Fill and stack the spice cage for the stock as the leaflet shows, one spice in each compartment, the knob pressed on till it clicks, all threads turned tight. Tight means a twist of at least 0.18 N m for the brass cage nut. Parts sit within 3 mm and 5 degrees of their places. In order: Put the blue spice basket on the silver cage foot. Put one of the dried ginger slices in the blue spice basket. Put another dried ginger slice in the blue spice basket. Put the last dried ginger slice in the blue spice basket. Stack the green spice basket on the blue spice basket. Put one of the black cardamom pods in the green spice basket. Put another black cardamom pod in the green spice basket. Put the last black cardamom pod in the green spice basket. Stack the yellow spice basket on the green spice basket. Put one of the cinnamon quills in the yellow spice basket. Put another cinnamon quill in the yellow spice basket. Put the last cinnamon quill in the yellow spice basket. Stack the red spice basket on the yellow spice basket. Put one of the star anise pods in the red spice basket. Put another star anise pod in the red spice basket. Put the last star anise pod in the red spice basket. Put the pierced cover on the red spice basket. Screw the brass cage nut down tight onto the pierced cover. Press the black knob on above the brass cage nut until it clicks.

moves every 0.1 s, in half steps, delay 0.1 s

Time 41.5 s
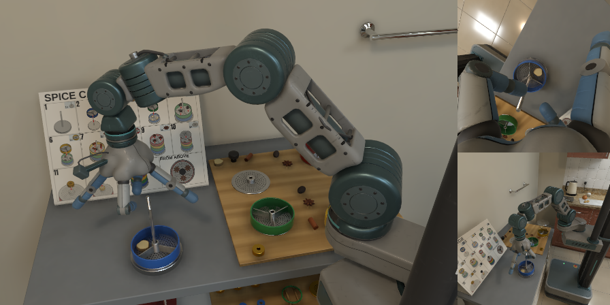C534 R449647417503600494497506600036t500473627i624500639m500528628r376500638e512565403

R558444515509478505500
R582458521502474501500
R599474527501474498500
R605488527501474498500
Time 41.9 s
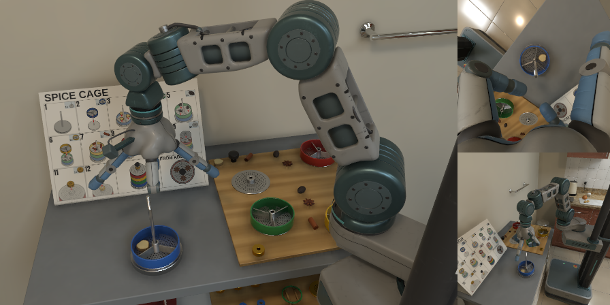C534 R465636422499600500478500598037t500472627i624500639m500528628r376500638e532551401

R607498527501474498500e590474515
R609504528499476497500
R609508528499478497500
R608512525499478497500
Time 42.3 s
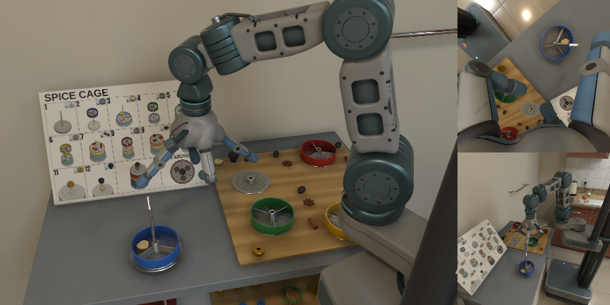C534 R486636427499600500463499593037t500472627i624500639m500528628r376500638e547547403

R608516525499478497500
R607518527499478497500
R605520527500478500500
R605522527500478500500
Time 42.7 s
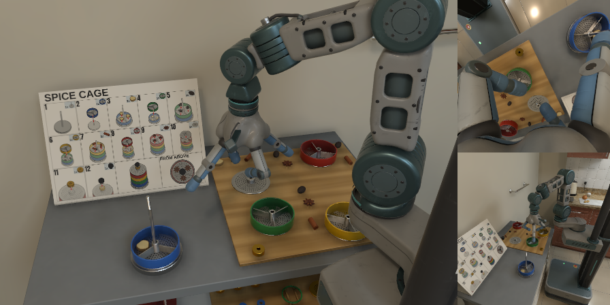C534 R509640433499600500447500585037t500472627i624500639m500528628r376500638e565545403

R605522527499480497500
R603524526499480497500
R603526526501478498500
R605528527501478498500
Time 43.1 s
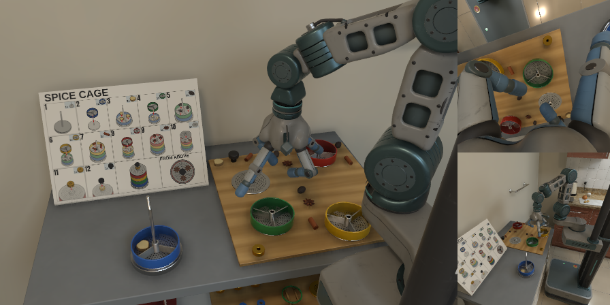C534 R534646439499600500432499574037t500472627i624500639m500528628r376500638e584545402

R603528526500480500500e561502506
R601530525500480500500e565500515
R605532527501480498500e561498518
R603532526501478498500e555498518
